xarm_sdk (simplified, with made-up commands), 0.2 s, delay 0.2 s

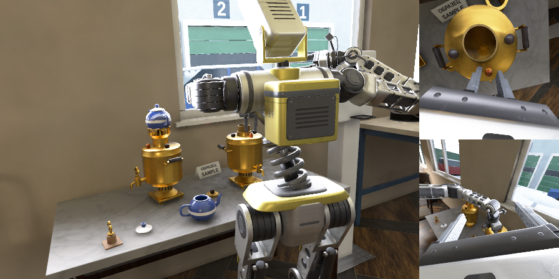R 320 -192 586, 60 80 -7, 76 -54 37, 110. L 510 -65 299, 24 -5 -97, -22 -98 0, 32. Base. Camera -772 396 565, 96 -19 -22, -21 -98 -6
right.set_servo_cartesian([320.2, -192.4, 585.9, 100.7, -67.9, 133.2])
right.set_gripper_position(850)
left.set_servo_cartesian([509.6, -64.9, 298.9, -179.9, -14.1, -12.8])
left.set_gripper_position(247)
base.move(0.0, 0.0, 0.0)

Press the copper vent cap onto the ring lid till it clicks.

right.set_servo_cartesian([320.1, -192.4, 585.8, 100.7, -67.9, 133.2])
left.set_servo_cartesian([507.3, -64.5, 282.5, -179.9, -14.1, -12.8])
base.move(-0.1, 0.0, 0.0)
